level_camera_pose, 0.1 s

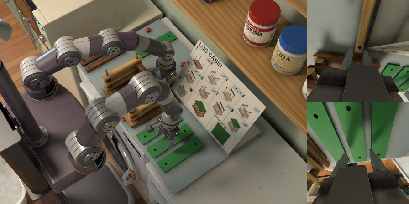R 3 1623 777, -14 99 -10, 57 0 -82, 68. L 13 1633 1090, 0 100 0, 57 1 -82, 32. Base. Camera 1694, -2 86 51, 100 3 0
R501906444486599490557500418068 L503908522500600500557501418032 B500500500

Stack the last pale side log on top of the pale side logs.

L503913522500600500557501418032
